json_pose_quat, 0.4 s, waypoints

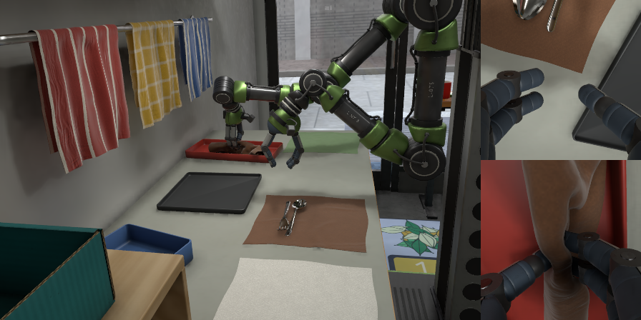R 679 -138 44, 4 0 -100, 26 97 1, 0, tips 0 -8 144, 12 4 146, -12 4 146. L 450 225 112, 9 0 -100, 96 28 8, 30, tips 0 24 145, 12 -23 146, -12 -23 147. Base. Camera 284 1332 515, 24 -91 -33, -97 -23 -6
{"right": {"position": [0.679, -0.138, 0.044], "rotation": [0.018, 0.131, 0.991, 0.000], "gripper": 0.000, "thumb": [0.000, -0.008, 0.144], "index": [0.012, 0.004, 0.146], "middle": [-0.012, 0.004, 0.146]}, "left": {"position": [0.450, 0.225, 0.112], "rotation": [0.033, 0.601, 0.798, 0.028], "gripper": 0.030, "thumb": [0.000, 0.024, 0.145], "index": [0.012, -0.023, 0.146], "middle": [-0.012, -0.023, 0.147]}, "base": [0.000, 0.000, 0.000]}

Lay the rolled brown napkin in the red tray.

{"right": {"position": [0.678, -0.137, 0.045], "thumb": [0.000, -0.001, 0.141], "index": [0.012, -0.002, 0.143], "middle": [-0.012, -0.002, 0.143]}}
